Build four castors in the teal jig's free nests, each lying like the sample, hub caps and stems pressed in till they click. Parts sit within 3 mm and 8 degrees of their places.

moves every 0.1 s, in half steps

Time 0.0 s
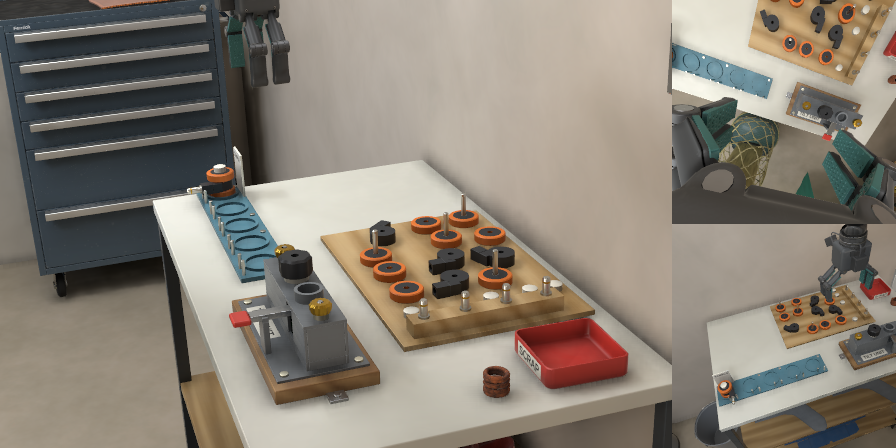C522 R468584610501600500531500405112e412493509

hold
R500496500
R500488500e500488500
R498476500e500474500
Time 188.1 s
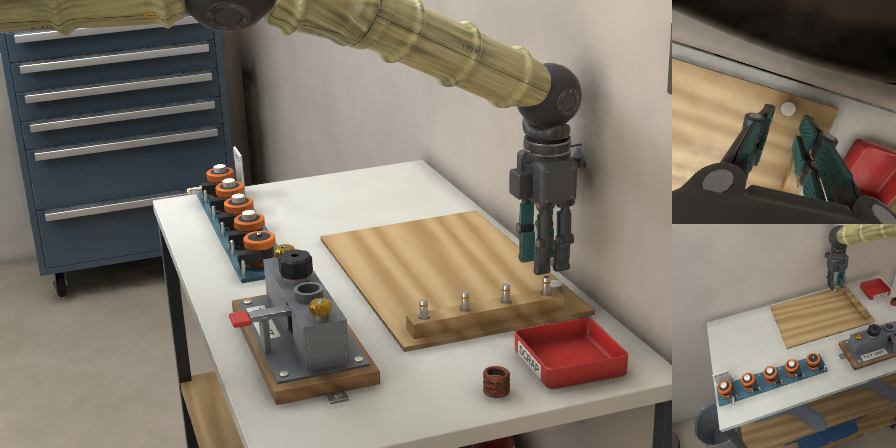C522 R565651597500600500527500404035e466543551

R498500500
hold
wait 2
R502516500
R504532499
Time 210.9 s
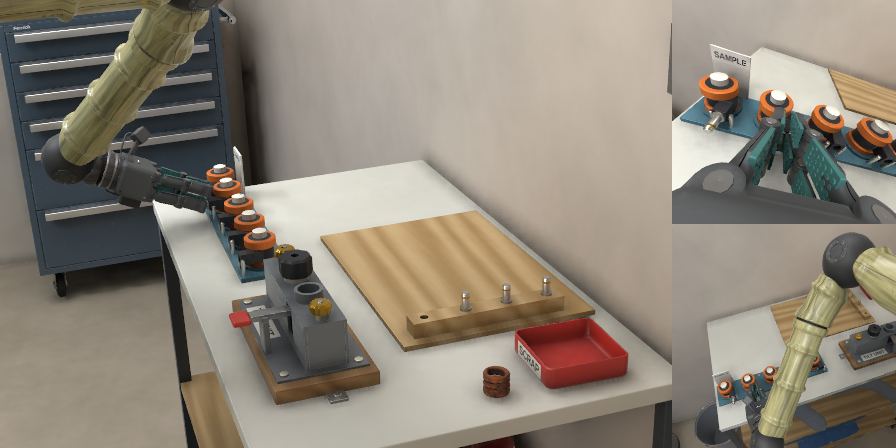C522 R432655687587542525527500404010e448549616

R502500502
hold
hold
hold
R500500500500500500516
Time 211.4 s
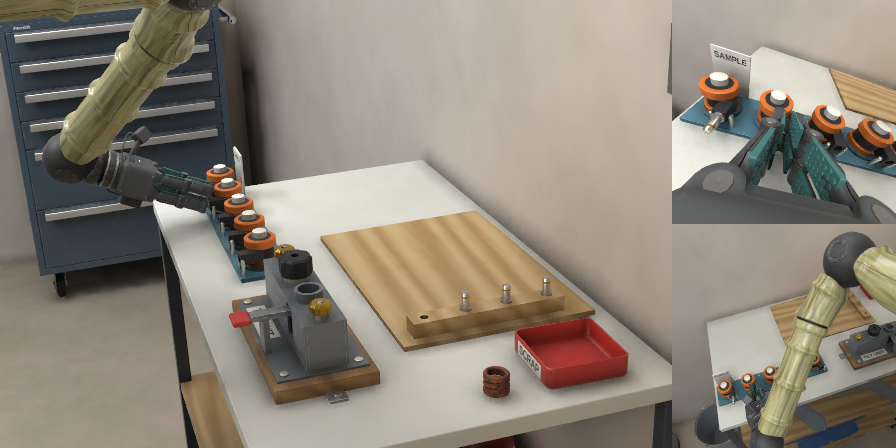C522 R433655688587543525527500404010e449549616

hold
hold
hold
hold
hold
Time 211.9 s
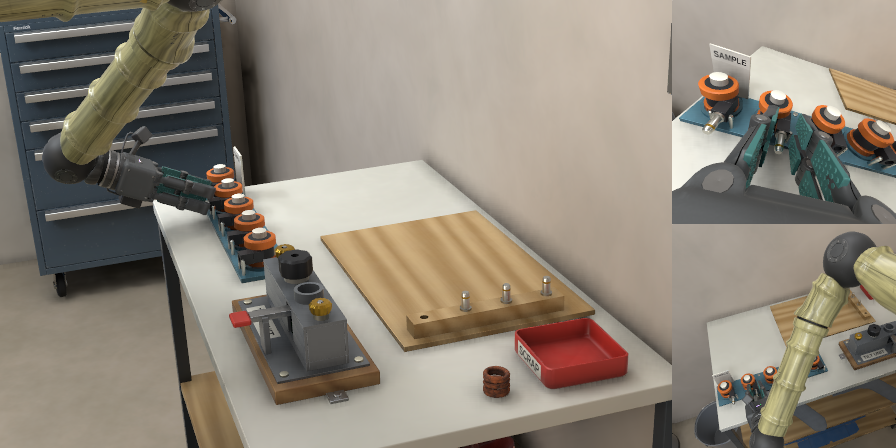C522 R433655688587543525527500404026e449549616

R500476500
R504450499
R513432492
R525430481496500501503e519440460
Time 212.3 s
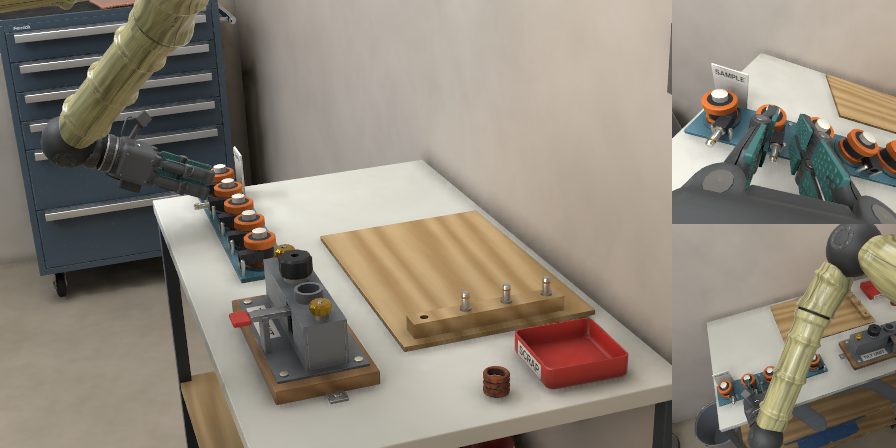C522 R434646687587543525527500404026e450541613

R542444466477494506500e522422445
R559462454458486514500
R569482446450484517500
R572498442450484516500
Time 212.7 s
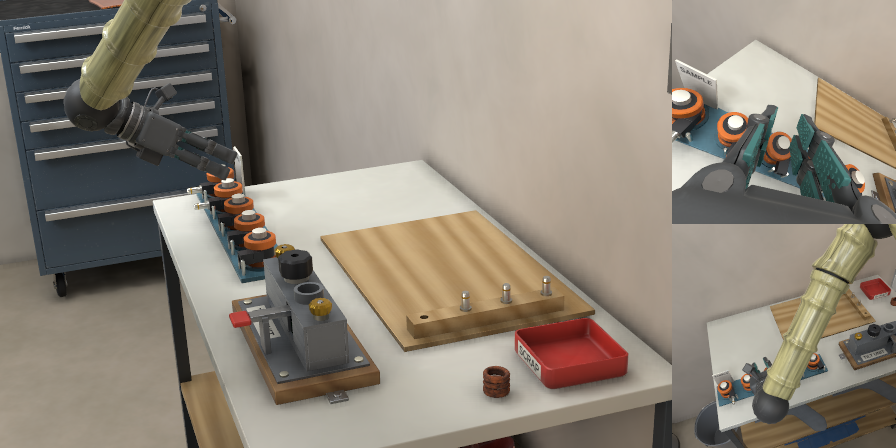C522 R446637677581556519536478409029e454522600

R578502439450484516500
R582504436450486517500e504436446
R581504434450486517500e501444453
R583502431448484518500e495446464
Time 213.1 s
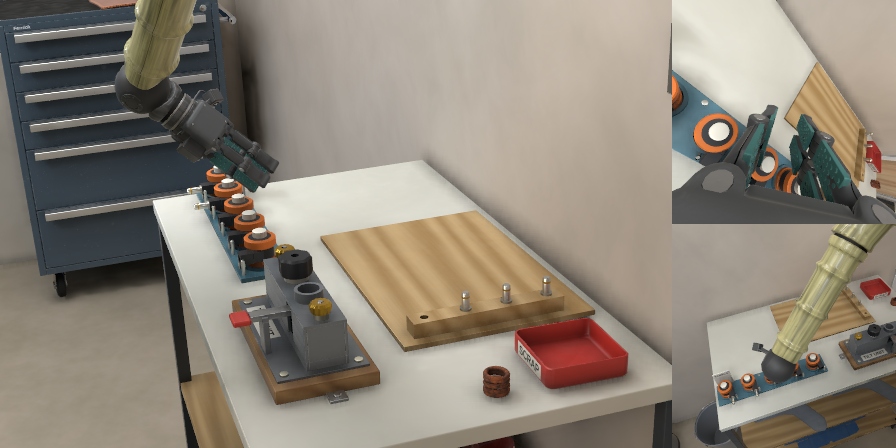C522 R463638663572569504550452428029e454508590

R581502434448484518500e492454477
R581502434448484516500e492464487
R579504432448484516500e493474493
R578502428448484518500e493482497
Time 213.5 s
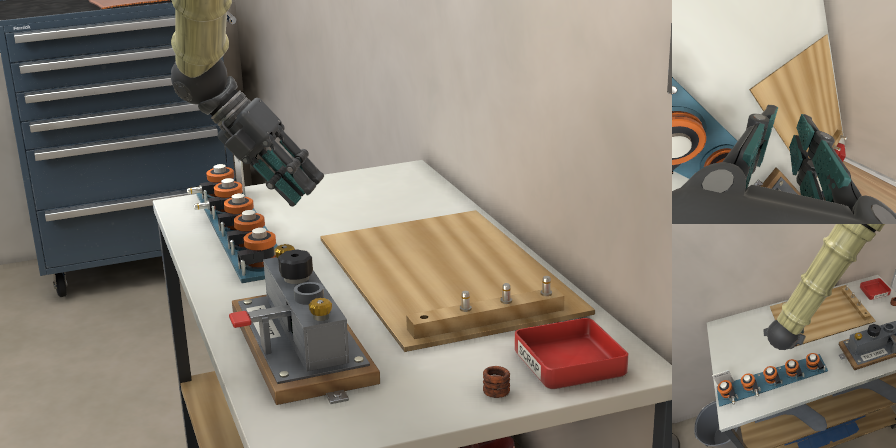C522 R481639648563576484565437457029e453500586

R574502427450484517500e497490496
R573502425455484519500e502498489
R571504424468482522500e511500459
R568504420481482528500e518500425
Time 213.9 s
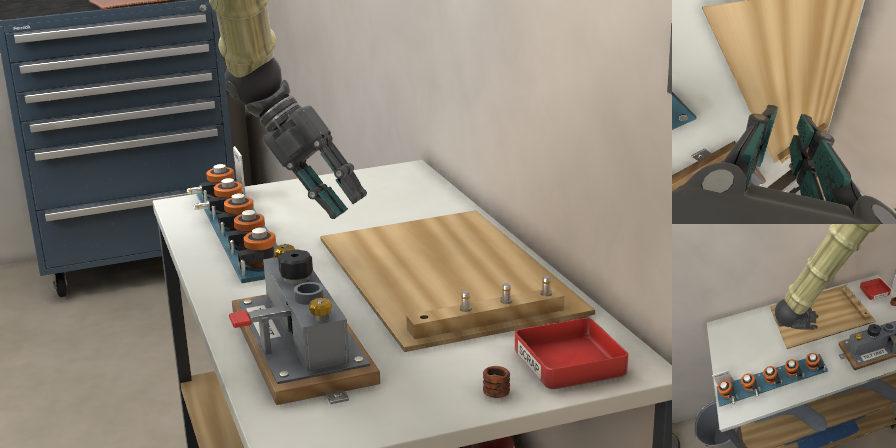C522 R497640631554577467578439487029e453499581

R566504418489482530500e518498413
R564504417489482530500e516504413
R560502418489482530500e517514415
R559504416487482531500e515520418
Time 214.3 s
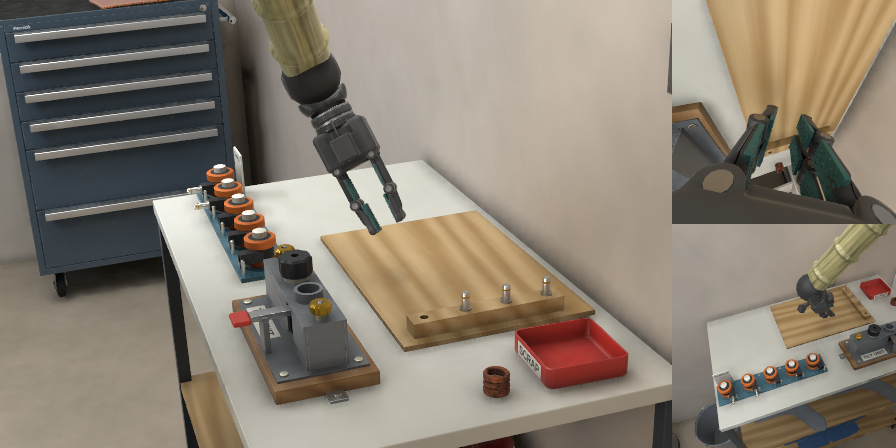C522 R511641613539585466591459502029e457500562

R559504414489482530500e512522424
R557504412489482530500e511528429
R557504414489482530500e511534437
R555504416489482530500e510538447
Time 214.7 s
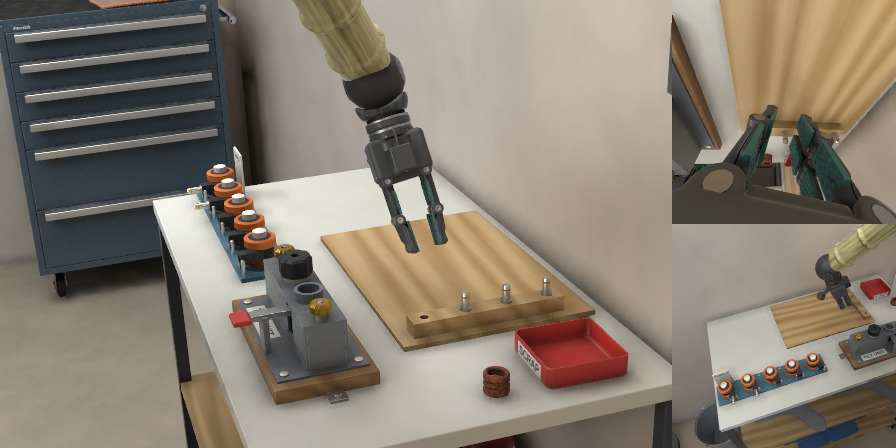C522 R524642594523590463597482517029e460506546

R546502432490486524500e507532462
R535504447491488518500e506526477
R524510465494492511500e506526489
R513520481497496507500
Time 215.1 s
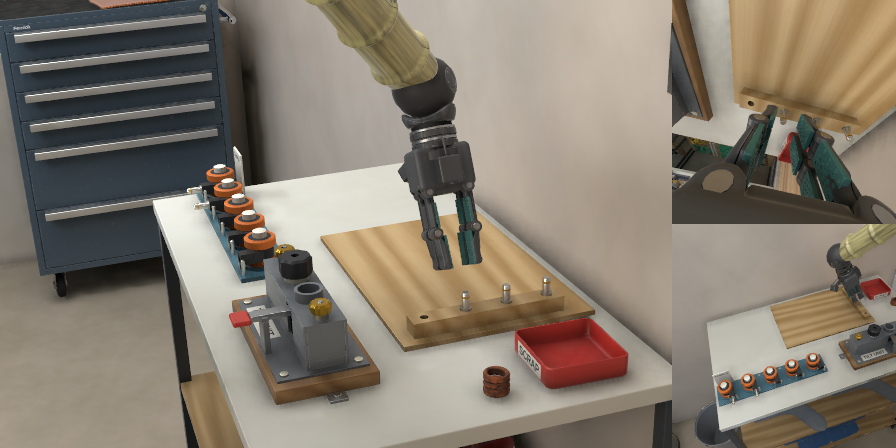C522 R532643581512591460596498526029e461513540

R505518493
R502508498498498500500
hold
R498500500500500500500
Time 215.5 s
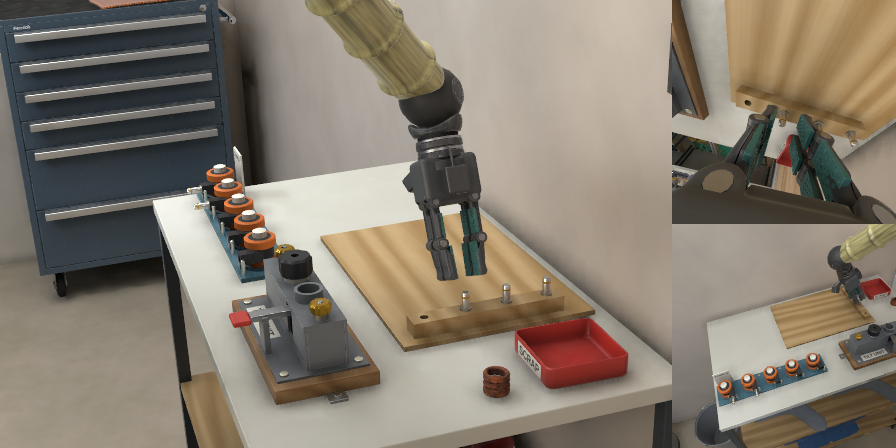C522 R533646580512591459596500528029e462515541

hold
hold
hold
R498516500
R496532501
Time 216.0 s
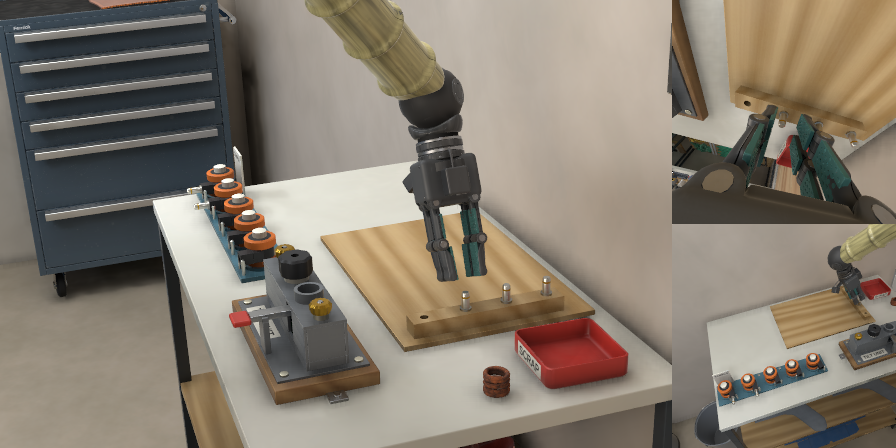C522 R533647580511591459596500527029e462516541

R498540500
R500534502
R500526500
R498514500e503516495
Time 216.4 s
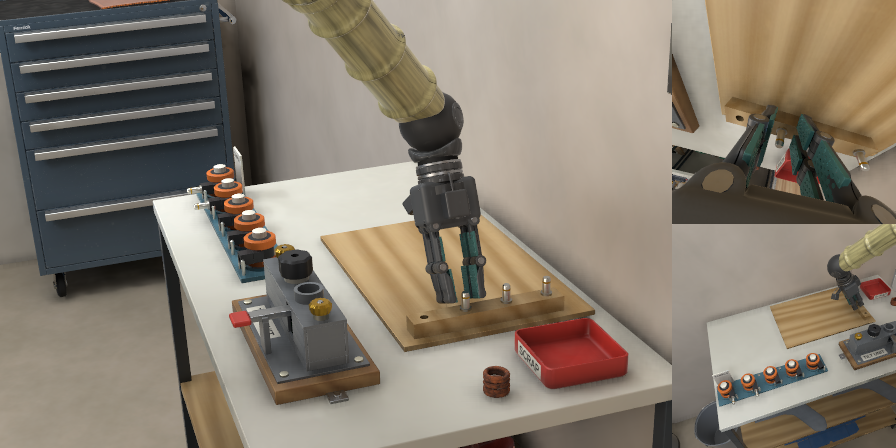C522 R533655580511591459596500527029e463521543

Re501506496
R498502500
hold
R500500502500500500471
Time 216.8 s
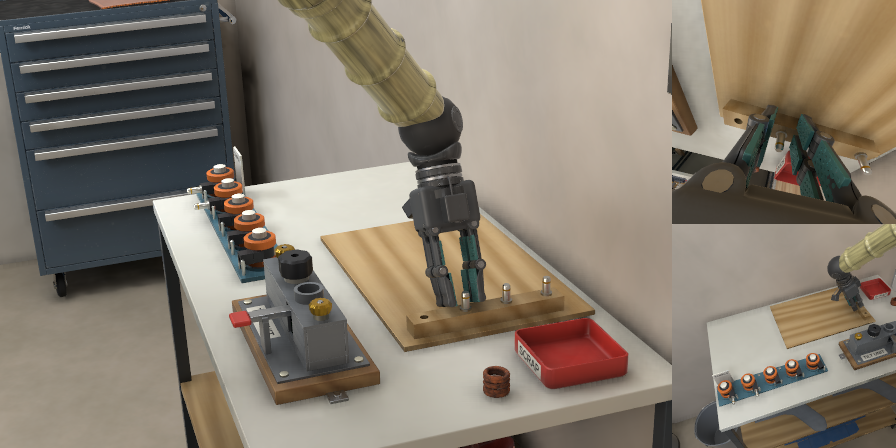C522 R533656580511591459596500527029e463522543

hold
hold
hold
hold
hold
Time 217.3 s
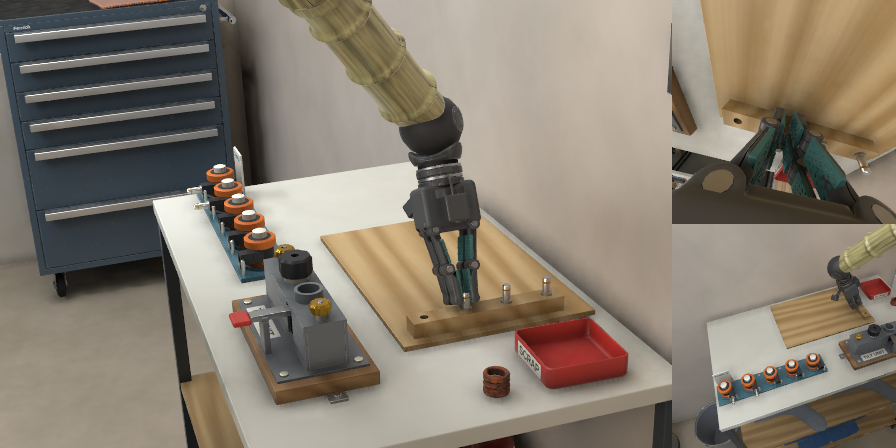C522 R533656580511591459596500527010e463522543

R498474500
R498450500
R493438507e491462485
R482444514502502498500
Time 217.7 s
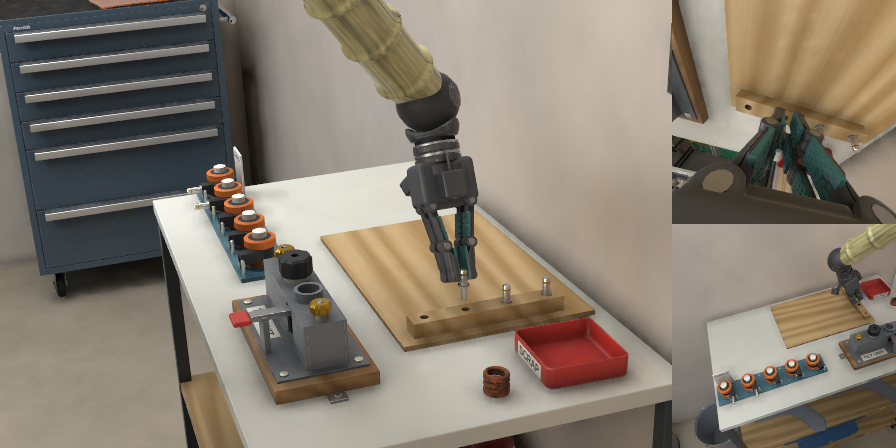C522 R532646581512591460596499527010e462516541

R470458524504506489500
R456476535506512480500
R440490550507516474500e488454523
R428494560509516472500e488456535
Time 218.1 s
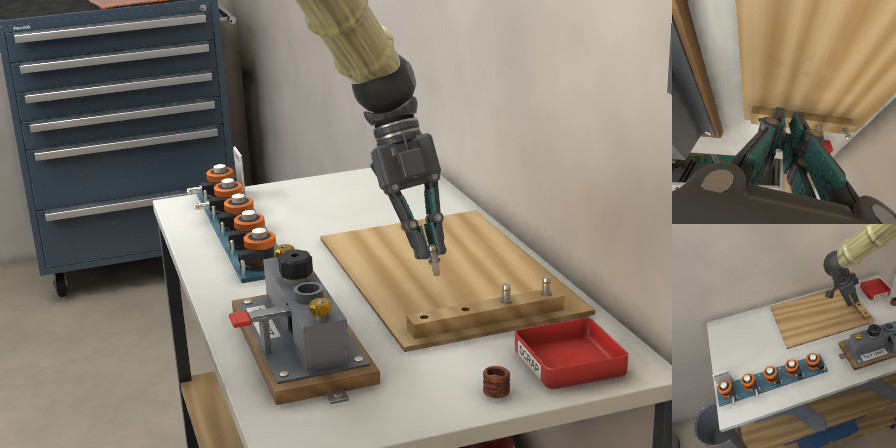C522 R523641588521590462597485520010e459505542

R419498566511518470500e487456547
R415498567511518470500e486462558
R417496567511518470500e488470563
R415498569513520469500e489478571
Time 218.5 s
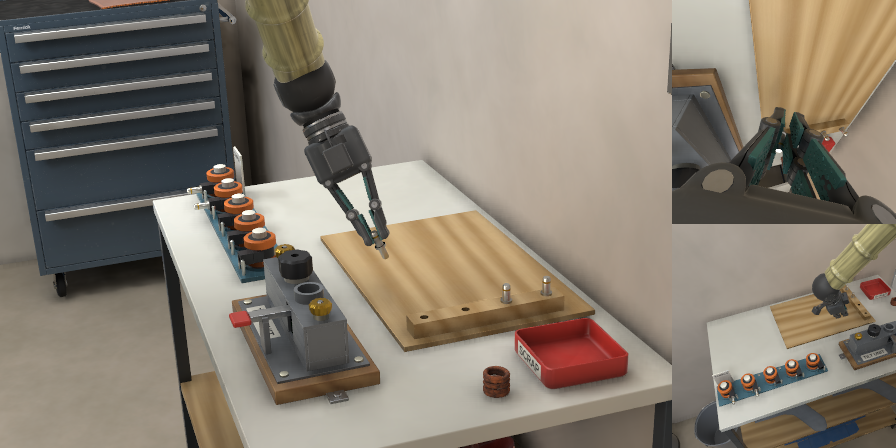C522 R503641605540585466591459503010e456497555

R415498569512520467500e490486575
R417498567510518468500e490498579
R417498567513520469500e489504583
R417498567517520470500e489508580
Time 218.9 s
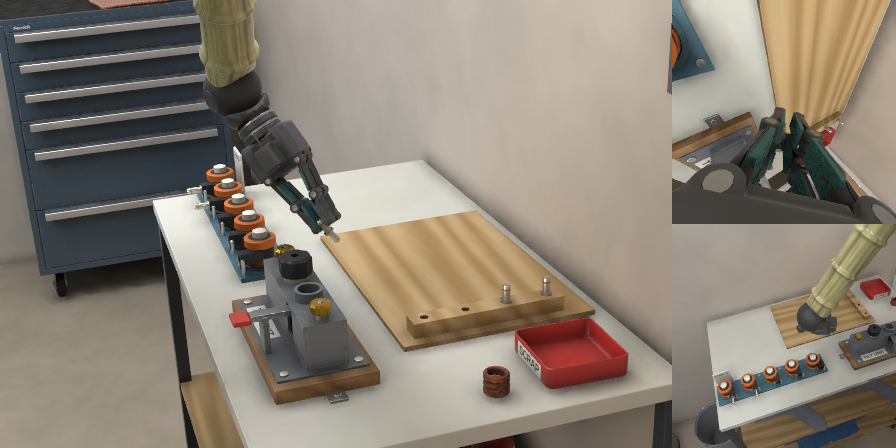C522 R485640619555577467578439486010e454495572

R417498567534520473500e497512539
R419498566551520478500e506518501
R420498564559520481500e514528485
R420500564560518483500e518540486
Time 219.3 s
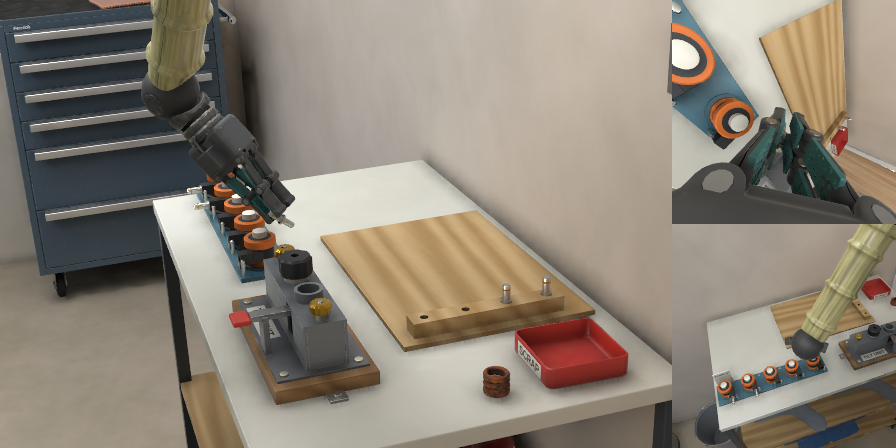C522 R467640634564575486562438452010e455499576

R421500566559518481500e520554498
R421500566559520481500e519568513
R419500566561520480500e519580523
R420498564561518480500e513590536
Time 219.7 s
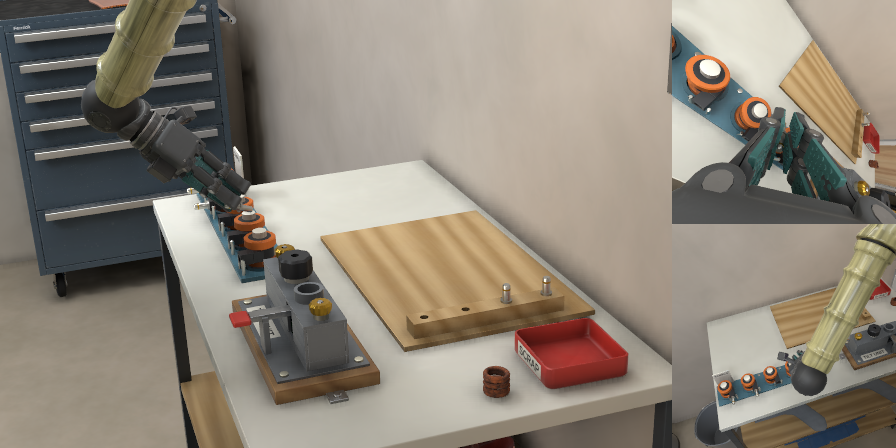C522 R449640649575566509545459421010e459513579

R422498563559518481500e507594550
R424500563557518481500e492584577
R435506555554516482500e473556605
R445514545546514483500e461540615
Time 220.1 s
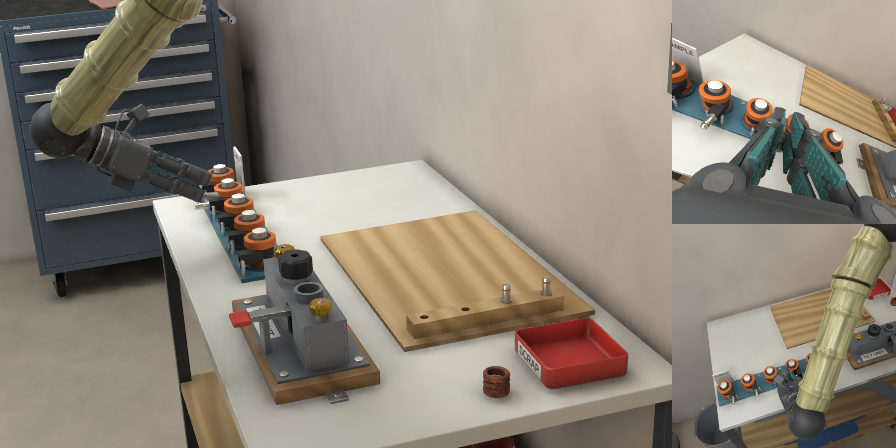C522 R434640661585548523531491405010e457529595

R461532532530510488500e468544589
R475546519513506495500e481560550
R489538508504502499500e492544522
R498520500502500500500
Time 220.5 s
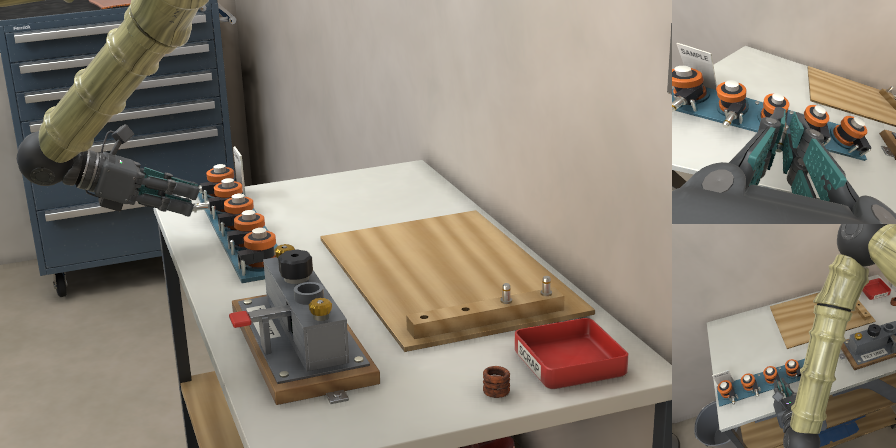C522 R430648665587542524527500404010e453539608

R498510500
R498506500
hold
hold
